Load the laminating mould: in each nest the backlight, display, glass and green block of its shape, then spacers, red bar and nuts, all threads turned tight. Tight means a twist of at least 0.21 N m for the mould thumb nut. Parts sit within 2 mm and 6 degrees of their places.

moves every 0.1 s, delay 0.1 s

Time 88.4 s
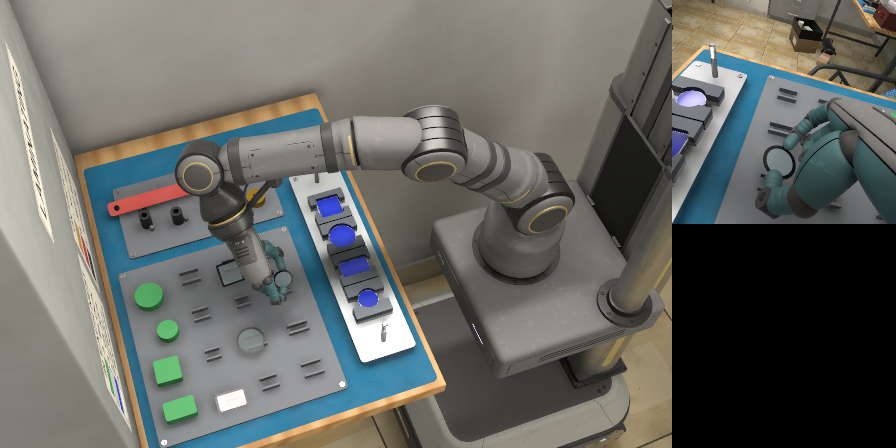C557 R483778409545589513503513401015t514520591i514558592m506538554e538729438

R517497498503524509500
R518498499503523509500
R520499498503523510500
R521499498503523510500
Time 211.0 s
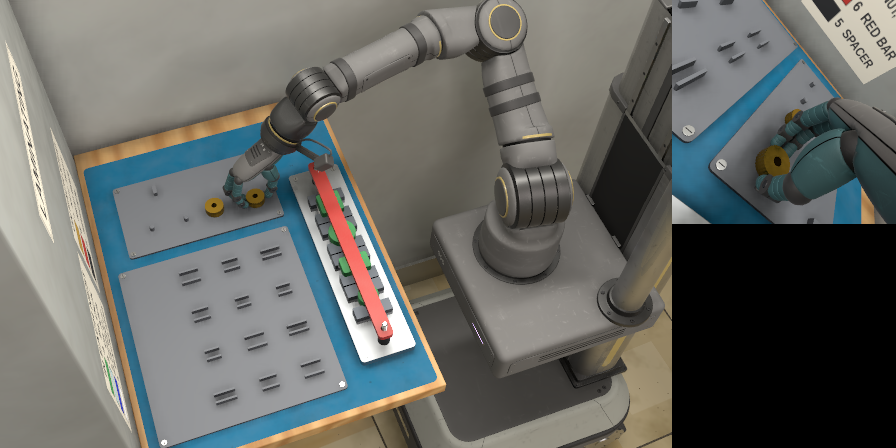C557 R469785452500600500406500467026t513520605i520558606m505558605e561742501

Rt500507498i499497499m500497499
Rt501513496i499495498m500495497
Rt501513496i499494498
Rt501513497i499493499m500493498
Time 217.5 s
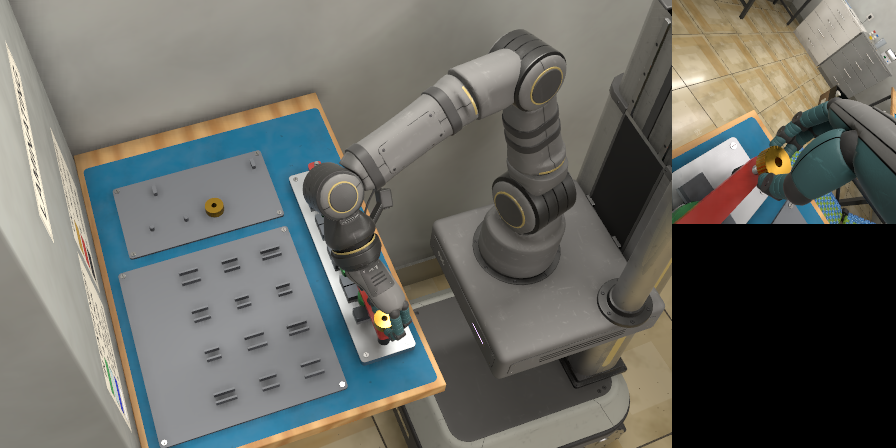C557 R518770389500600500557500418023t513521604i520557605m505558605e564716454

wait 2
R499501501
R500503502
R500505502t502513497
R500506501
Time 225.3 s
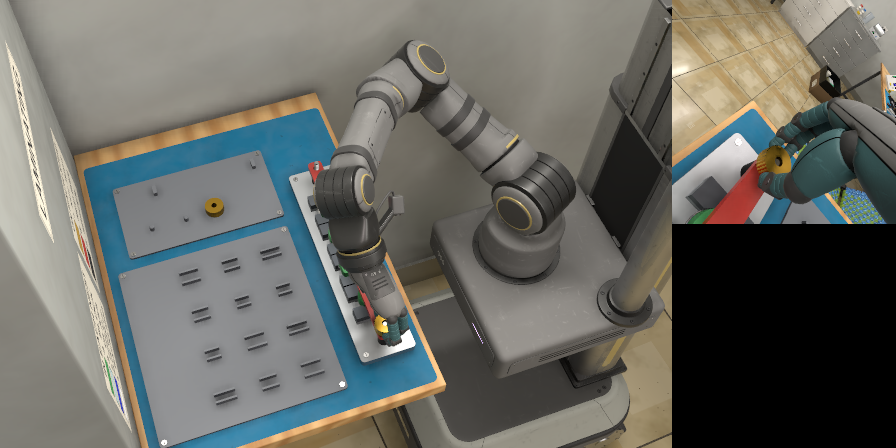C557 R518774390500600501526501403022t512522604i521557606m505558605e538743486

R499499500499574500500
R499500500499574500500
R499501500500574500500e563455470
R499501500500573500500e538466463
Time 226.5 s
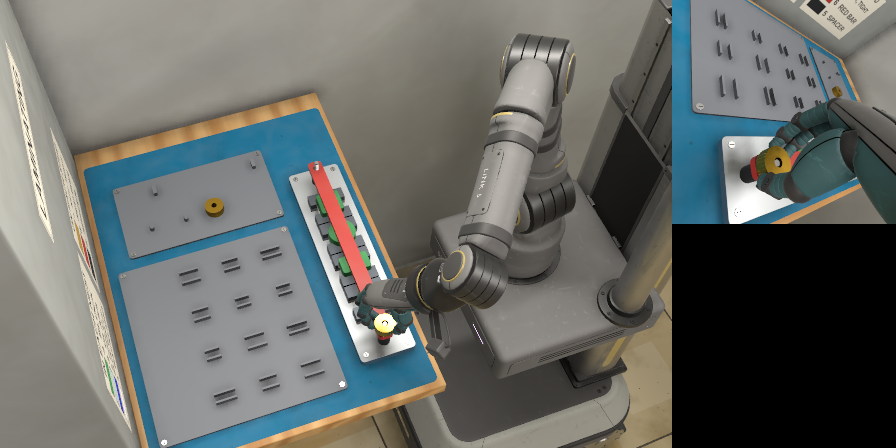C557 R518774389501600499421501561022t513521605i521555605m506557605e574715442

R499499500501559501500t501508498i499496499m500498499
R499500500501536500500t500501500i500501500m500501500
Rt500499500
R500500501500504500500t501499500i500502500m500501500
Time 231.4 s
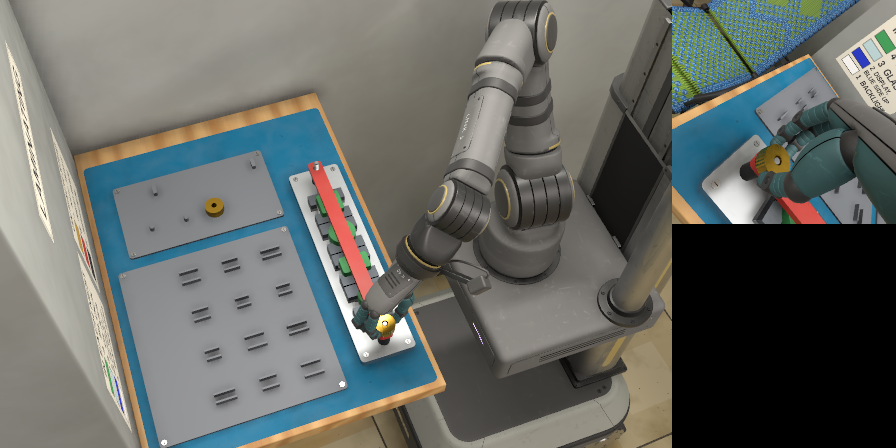C557 R518774389501600500404501471022t513522604i520558605m505557604e566719472

R498500500500574501500e506484429
R498500501501574501500
R499499501501575501500
R499499501501575501500e548508400
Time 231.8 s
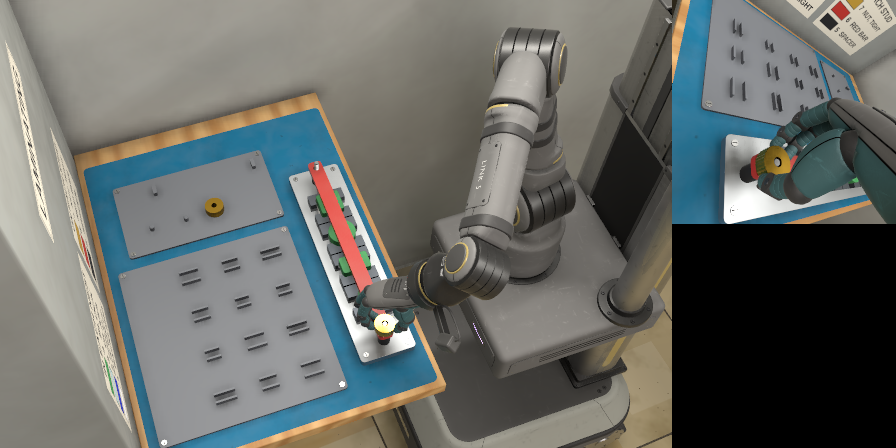C557 R518774389501600500414501551023t512521604i520557605m505556604e571715447

R499499500500570501500t502514497i499496499m501497499
R499500500500550500500t500505499i500499500m500499500
R499500500499527500500t500499500i500501500m500501500
Rt501499500i500501500m499501500
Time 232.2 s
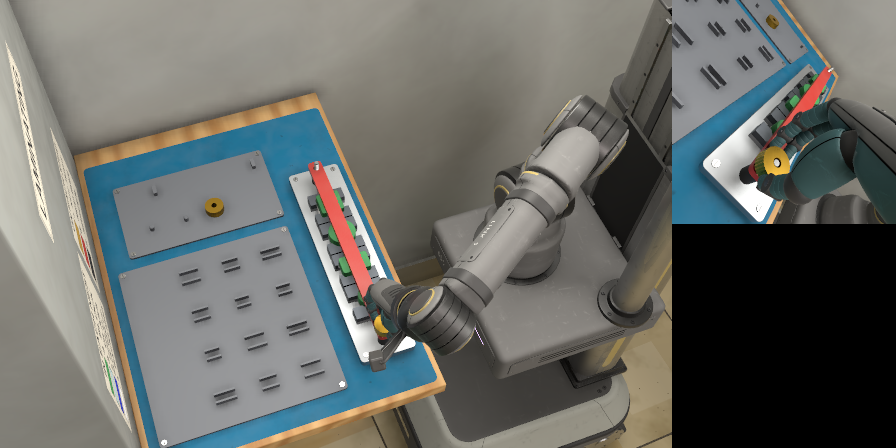C557 R518774389500600500469499595024t511520604i520557605m505557605e580720423

R499500501499499500500t501498500i500502500m500502500
R499499501500477499500i500503500
R499499501500454499500t501499500i500502500
R500499501500437499500e465481587
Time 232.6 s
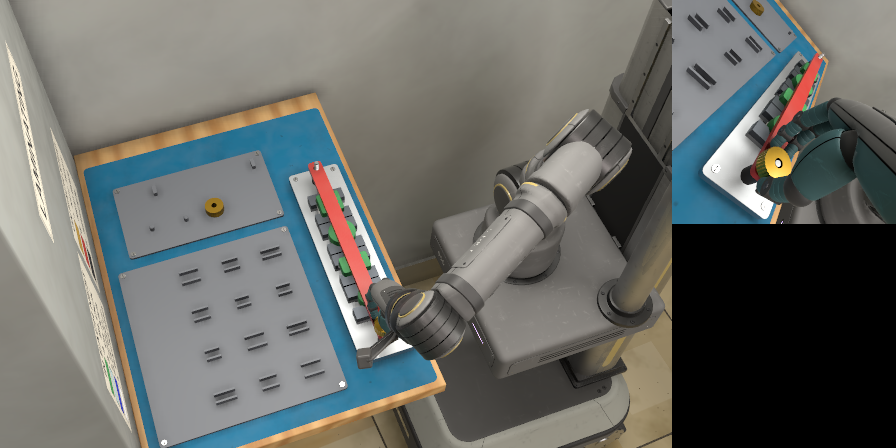C557 R518774389500600500461500592029t512518605i520560605m505559605e580717429

R500501500500429499500e445491600
R500501499499427500500
R500499499499427500500e443522592
R499498499498427501500m500501500
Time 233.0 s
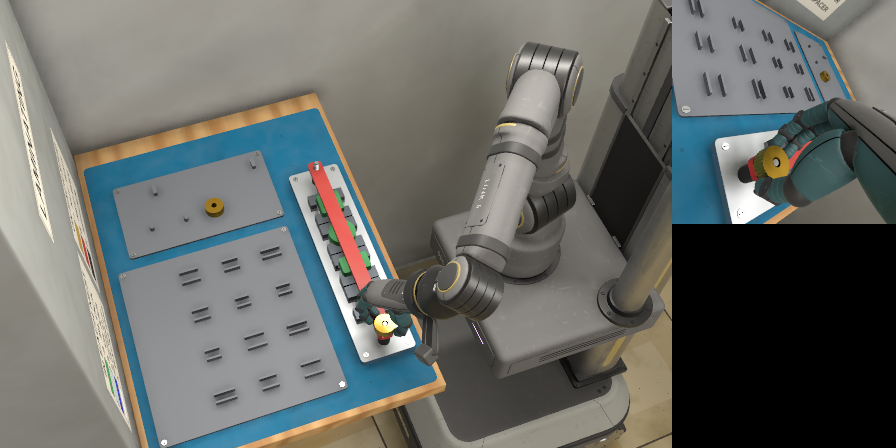C557 R518774390501600501407501538030t512517605i520560605m505559605e562717460

R499498500499427501500
R499498500499427500500i500501500m500502500
R499499501499427500500
R499500501499427500500
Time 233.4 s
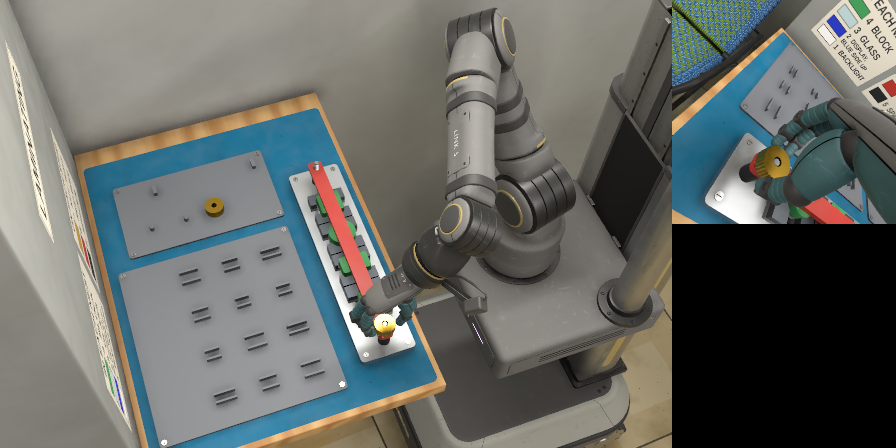C557 R518774389501600500410501457031t512517605i520560605m505560605e547733483

R499500501499427500500
R499500500499427500500
R499500500499427500500e451564488
R499500500499427500500
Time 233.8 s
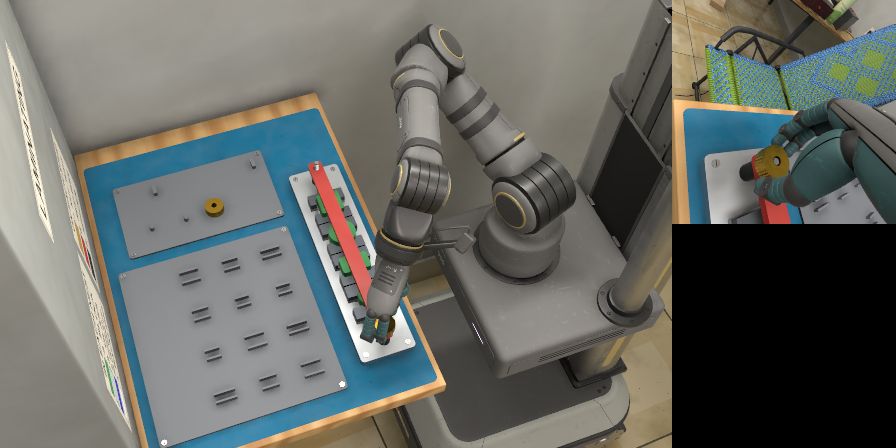C557 R518774390501600500470500405031t512517605i520561605m505561605e531755488

R499500500499426500500
R499500500500426501500e463531449
R499500500500426501500e471514445
R499501500500426501500e482491446
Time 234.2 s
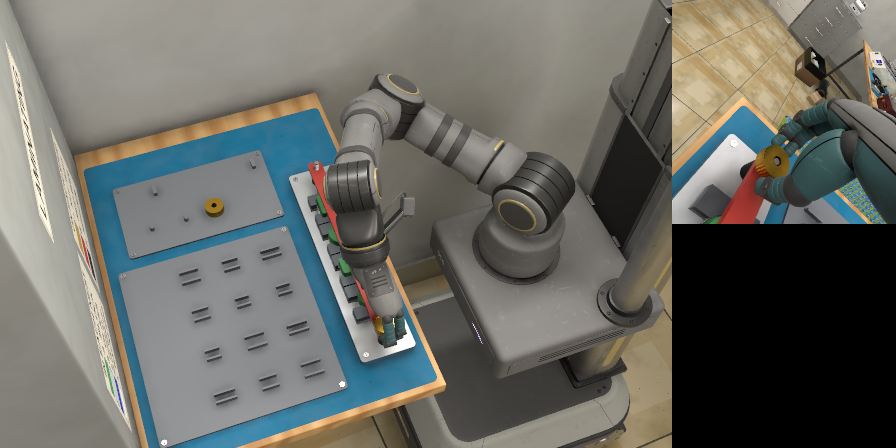C557 R518774390500600500550500413031t512517605i520561605m505561605e518767474

R499500500500430500500e493472452
R500498500499450500500
R500498500499472500500
hold
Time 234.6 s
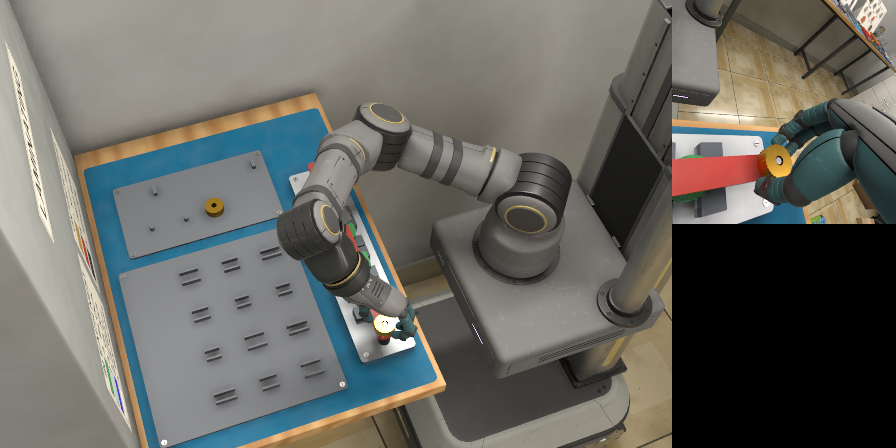C557 R518774389500600500594500467031t512517605i520561605m505561605e516760461

hold
hold
hold
R500499500t500506500i500496500m501496500e502494501
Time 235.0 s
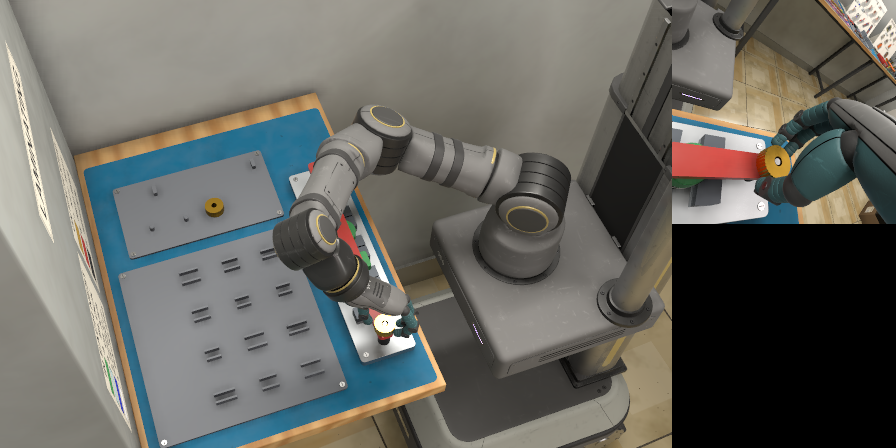C557 R518774390500600500596500472031t512517605i520561605m505561605e516760460

R500499500500501500500e504490503
Ri500496500m500496500e504489503
R500499500500505500500i500499500m500499500
R500499500500524500500t501509498i499497499m500497499
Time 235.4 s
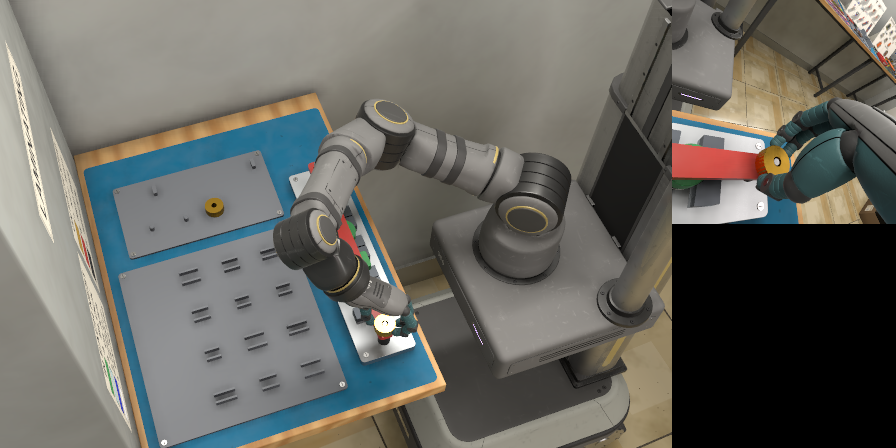C557 R518774389500600500596500471026t512520605i520558605m505559605e518757461

R500500500500546500500t502515496i499494499m500494498
R500500501500563500500t502517495i499493498m499493497
R500500501500570499500t502517495i499492498m499492497
R500499500499572499500
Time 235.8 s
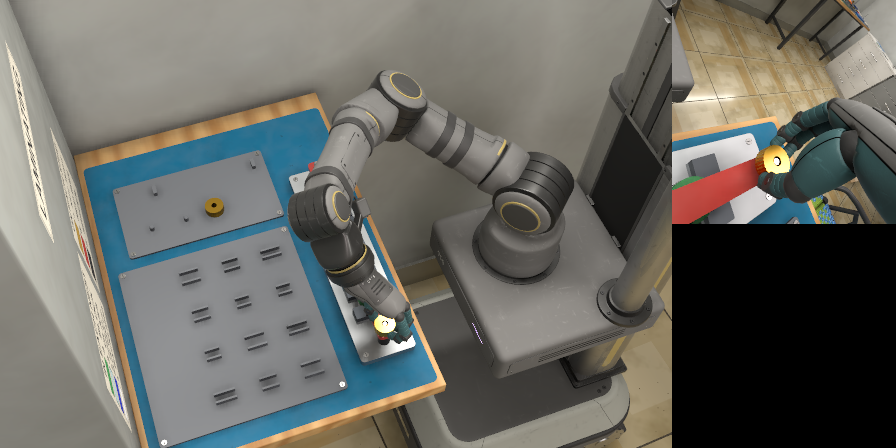C557 R518774390499600501563501422023t512522604i520558605m505558605e525752477

R500499500499573500500m500492498
R500500500499573500500
R500500500499573500500e573449511
R500500500499573500500
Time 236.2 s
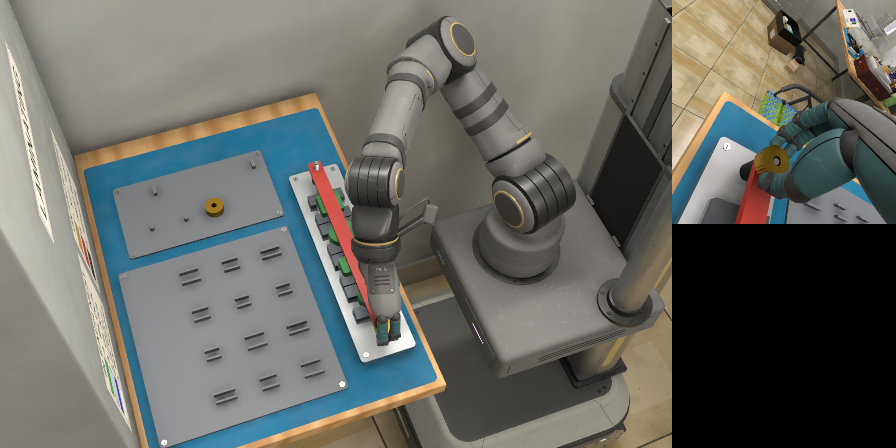C557 R518774390500600501485501401023t512522604i521558605m505558605e547737488

R499500500499573499500e571451476
R499501499500573499500e553459466
R499502499500573499500e526470460
R499501499500574500500e505477455
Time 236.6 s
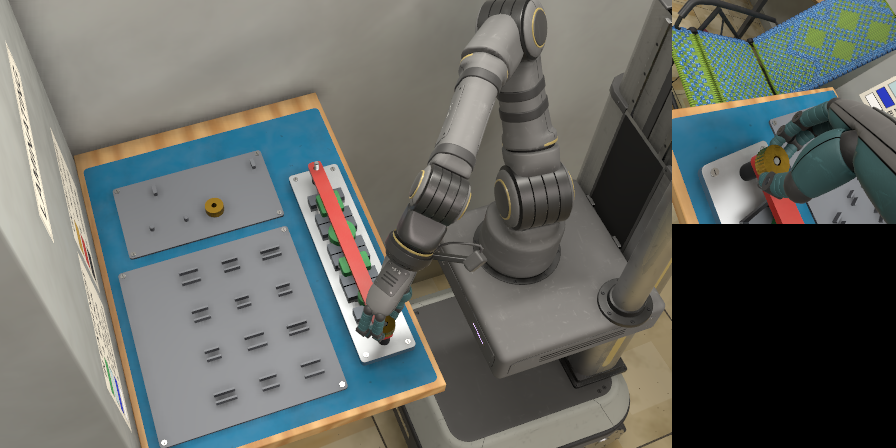C557 R518774389501600501418502443022t512522604i521557605m505558605e566723479

R498501500499574501500e495481448
R498500500500574502500e495483439
R498500500500574502500e506484429
R498500501501575501500
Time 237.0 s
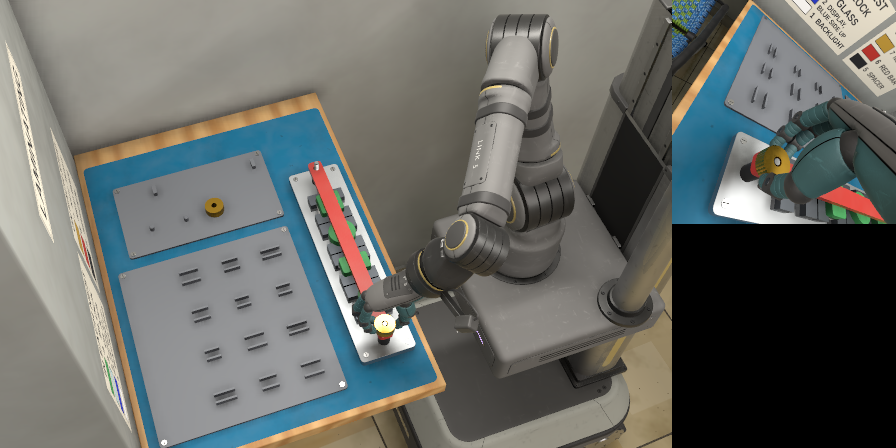C557 R518774389501600500403501522022t511522604i520556605m505557605e565717461

R499499501501575501500
R499499501500575501500e550508400
R499499500500570501500t503514497i499496499m500496499
R499500500499550500500t500505499i500498500m500499500
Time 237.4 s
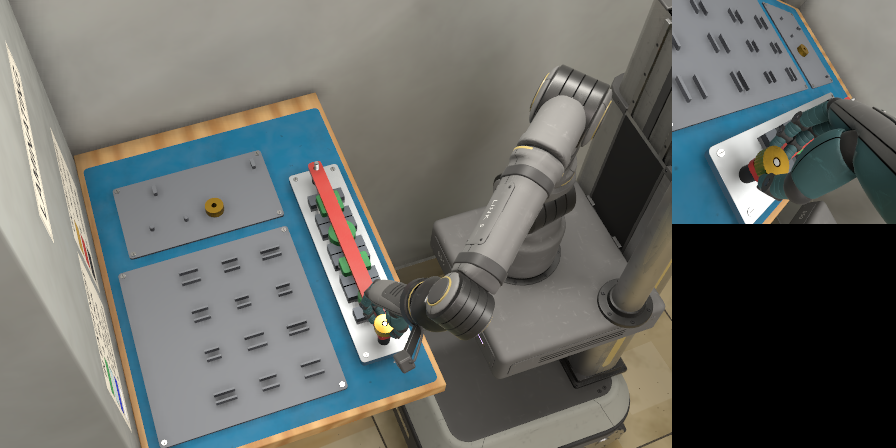C557 R518774389500600500451500587023t512521605i520556605m505557605e579717430

Rt499500500i500501500m500501500
Rt500499500i500501500m500501500
R499499500500498500500t501498500i500502500m500502500
R499499500500477500500t501498500i500503500m500502500e497489528
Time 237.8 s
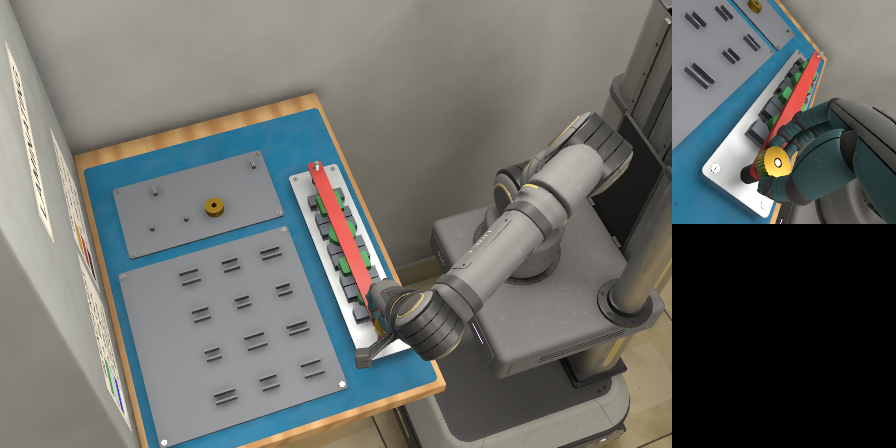C557 R518774389500600500472500596027t511519605i521558605m505559605e581720422

R500498501500455500500i500502500
R500499501500437499500i500501500
R500501501500429499500e445492600
R499502499499427499500
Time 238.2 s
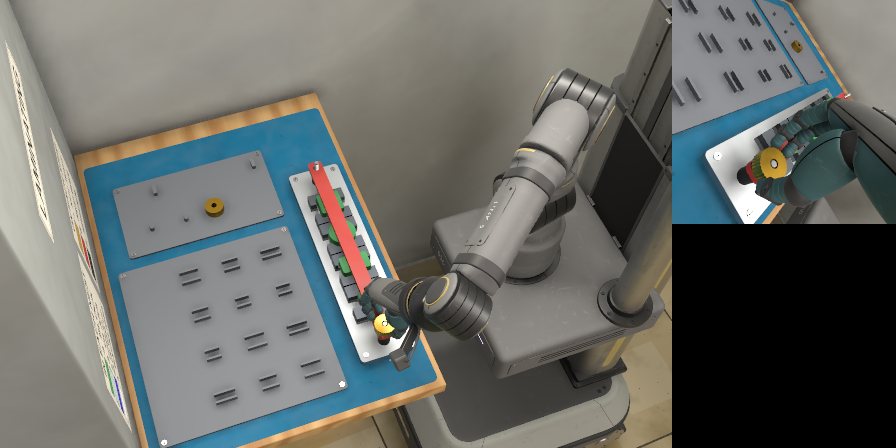C557 R518774390501600501424500565030t511517605i521560605m505560605e572715445

R499500499499427500500e441523592
R500498499498427500500t501500500
R500498500499427501500i499501500m500501500
R499498501499427500500
